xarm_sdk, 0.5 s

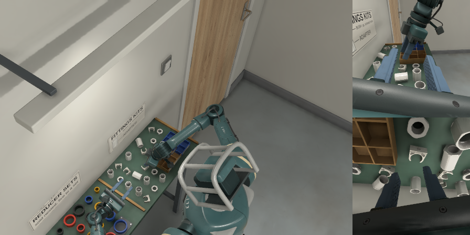R 472 -179 77, 42 -4 -90, -23 96 -15, 39. L 444 38 171, -1 -100 0, -96 1 -26, 44. Base. Camera -111 683 1764, 29 -55 -78, -83 -55 8
right.set_servo_cartesian([471.7, -179.4, 77.1, -170.7, 23.6, -162.8])
right.set_gripper_position(302)
left.set_servo_cartesian([443.7, 38.1, 171.1, -90.5, -74.7, 179.8])
left.set_gripper_position(343)
base.move(0.0, 0.0, 0.0)

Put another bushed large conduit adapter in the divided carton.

right.set_servo_cartesian([466.1, -105.6, 74.3, -166.7, 37.2, -165.7])
left.set_servo_cartesian([443.7, 38.1, 171.0, -90.5, -74.6, 179.8])
base.move(-0.2, -0.1, 0.0)
